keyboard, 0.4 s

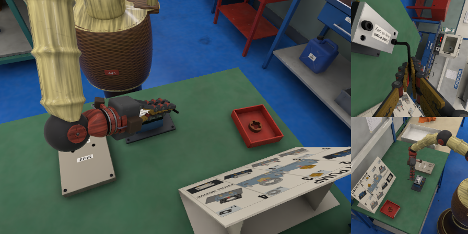R -2 486 398, 68 43 59, 18 -88 43, 5. Base. Camera 619, 4 80 60, 100 -5 0

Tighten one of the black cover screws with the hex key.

> a3 f1 s1 i1 e3 j1 x5
